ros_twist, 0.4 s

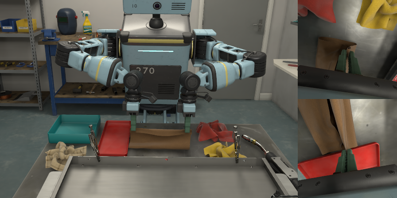R 465 -85 83, 8 0 -100, 100 0 8, 3. L 468 141 84, 8 0 -100, 100 0 8, 8. Base. Camera 1607 13 659, -93 -3 -36, -3 100 1

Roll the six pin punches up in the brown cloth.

right_twist: {linear: {x: -0.106, y: 0.000, z: 0.001}, angular: {x: 0.00, y: -0.09, z: 0.00}}
right_gripper: {position: 0.005}
left_twist: {linear: {x: -0.104, y: 0.000, z: 0.000}, angular: {x: 0.00, y: -0.09, z: 0.00}}
left_gripper: {position: 0.007}
cmd_vel: {linear: {x: 0.000, y: 0.000}, angular: {z: 0.000}}
